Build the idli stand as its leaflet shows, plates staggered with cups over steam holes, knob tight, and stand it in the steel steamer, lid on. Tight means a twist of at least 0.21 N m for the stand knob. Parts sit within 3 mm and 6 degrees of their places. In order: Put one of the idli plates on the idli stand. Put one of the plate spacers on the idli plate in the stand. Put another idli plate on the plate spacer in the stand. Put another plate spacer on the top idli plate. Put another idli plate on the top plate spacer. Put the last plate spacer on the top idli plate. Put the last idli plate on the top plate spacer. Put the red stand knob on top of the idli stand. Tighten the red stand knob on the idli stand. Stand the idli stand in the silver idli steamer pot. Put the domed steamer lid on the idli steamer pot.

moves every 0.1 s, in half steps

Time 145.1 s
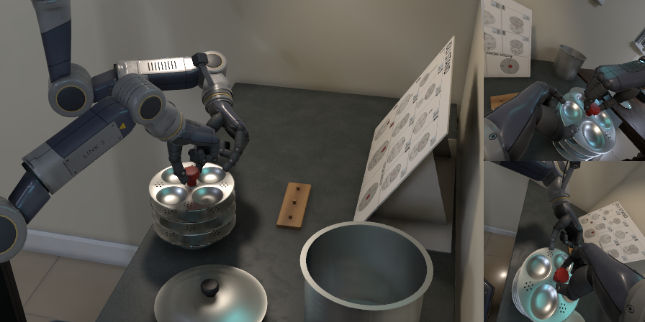C533 R468681517500600500572500569015t511523624i517563625m506543571r490540563l479539557e398659450 L477686532457549424413500549033t515486624i515420625m507456574r490460566l479461560e402664570

R499500497500544500500t507525493m500500497r500500497l501501497
R502500497498542499500i503477491m500500497r500500497 Lt492501500i500500501
R502500497498538499500 Lt492502500
R500500496500530500500t511526492m500500497r500501497l500500498
R500500496500518500500 Lt492505500
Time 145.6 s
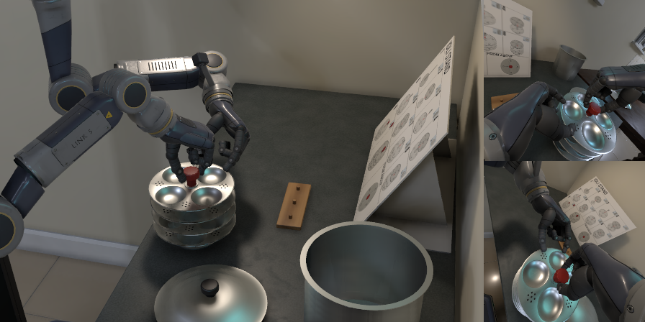C533 R468681517500600500590500543015t509523624i515562625m506544566r491540559l479540553e394661455 L477686533457549424413500549031t515484624i515420626m507456574r490460566l479461560e402664570

Rt513526493i504478492m500500497l500500498 Li499500499
Lt492506499
Ri504479492m500501498r499501499l500501499
R497500501500504500500t512528492i503478491 Lt492506499
R497500501500516500500t513529491i503477490m500501499l500501499 Lt493506500
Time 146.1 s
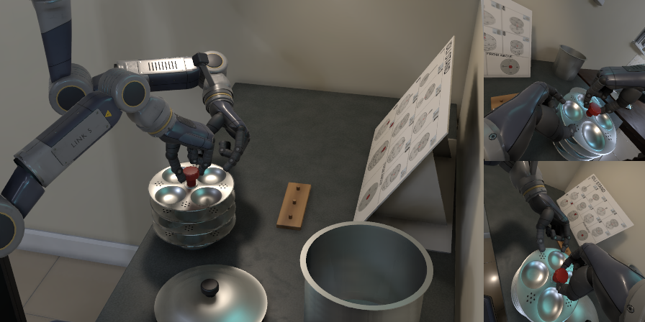C533 R468681517500600500592500539015t511523624i516562625m507544563r490541557l479541552e394661455 L477686532457549424413500549032t515485624i515421625m507456574r490460566l479461560e402664570

R498500499500530500500i503476490r500501499l500501499 Lt493507500
R498500499500536500500i503477490 Li500499500
R500500500501538498500i501476490r500501499
R500500500498536499500t513530491i503478491r500501499 Li500498500
R500500500498530499500
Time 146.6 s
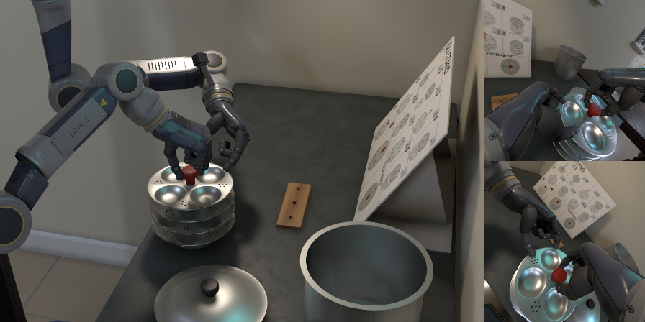C533 R468681516500600499600500509015t511523624i519561625m507545563r490543556l478542551e396661457 L477686533457549424413500549035t515488624i515420625m507456574r490460566l479461560e402664570

R499502502500524500500t513530490i498476489
R500500500500520500500t515530490i503478491
R502500501501514498500
hold
hold
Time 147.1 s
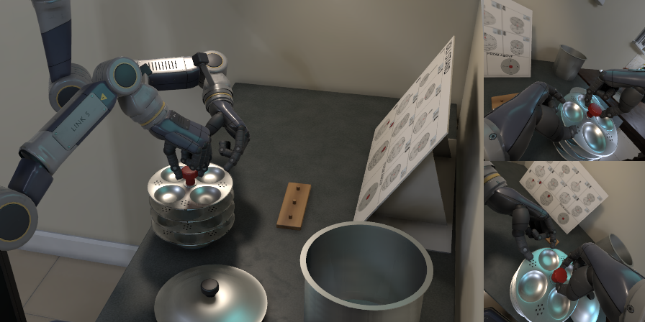C533 R468681516500600500600500497015t512523624i519561625m507545563r490543556l478542551e398661459 L477686533457549424413500549035t515488624i515419625m507456574r490460566l479461560e402664570

R500500500500500500500t515530490i500477490 Lt498498500i500503500
Lt500493500i501508500m500500497r500500497l500500498
Rt516531490 Lt500492499l501500497
Ri503480492 Lt499493499i500506499m500500497r500500497
Lm500500497r500500497l501500497
